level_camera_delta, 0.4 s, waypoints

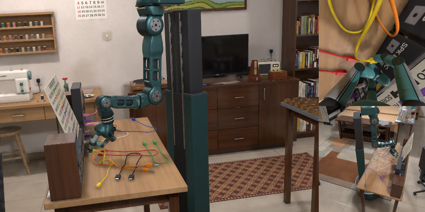R -347 587 1632, -56 83 -5, -83 -56 -8, 20, tips 0 29 104, 12 7 149, -10 6 147. Base. Camera 628, -1 23 97, 100 5 0

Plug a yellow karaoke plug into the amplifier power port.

R500500502500500500485t500500500i482490488m517491489 B500500500
